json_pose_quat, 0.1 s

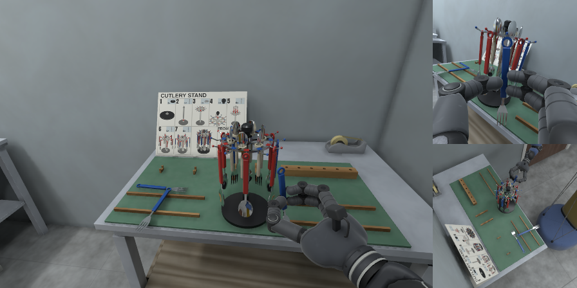R 485 -396 171, 86 51 -5, 51 -85 15, 6, tips 0 -15 159, 15 13 160, -15 13 160. Base. Camera 76 -320 504, 88 16 -44, 15 -99 -5
{"arm": {"position": [0.485, -0.396, 0.171], "rotation": [0.129, -0.683, -0.243, -0.677], "gripper": 0.006, "thumb": [0.000, -0.015, 0.159], "index": [0.015, 0.013, 0.160], "middle": [-0.015, 0.013, 0.160]}, "base": [0.000, 0.000, 0.000]}

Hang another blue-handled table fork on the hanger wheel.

{"arm": {"position": [0.492, -0.377, 0.169], "rotation": [0.173, -0.691, -0.198, -0.673], "gripper": 0.000, "thumb": [0.000, -0.009, 0.156], "index": [0.015, 0.008, 0.158], "middle": [-0.015, 0.008, 0.158]}, "base": [0.000, 0.000, 0.001]}
